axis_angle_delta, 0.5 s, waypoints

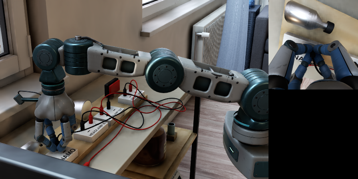R 680 155 56, 0 0 -100, -75 -66 0, 8, tips 0 -15 156, 13 0 155, 0 11 155, -13 0 155. Base. Camera 469 1042 576, 0 -93 -37, -100 0 0

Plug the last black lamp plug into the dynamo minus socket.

position: 0.0 -0.1 0.3; rotation: -0.48 0.85 -0.23 0.1; gripper: 2.3; thumb: 0.0 -0.6 0.2; index: 0.8 0.0 0.2; middle: 0.0 1.1 0.3; ring: -0.9 0.0 0.3
base: 0.0 0.0 0.0
